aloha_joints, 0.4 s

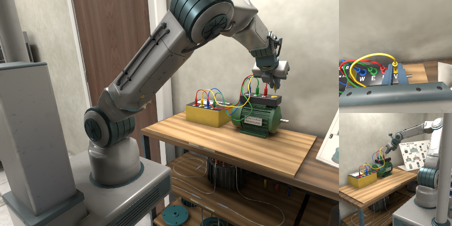R joints 87 45 76 101 -54 28 11, 612 -309 218, 71 -6 -71, -8 -100 0, 11. Torso joints 523. Camera -292 -500 406, 74 59 -31, 61 -79 -6
[1.513, 0.782, 1.319, 1.754, -0.945, 0.484, 0.197, 0.10, 0.523]

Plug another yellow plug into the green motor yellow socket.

[1.507, 0.779, 1.307, 1.762, -0.950, 0.472, 0.205, 0.00, 0.523]
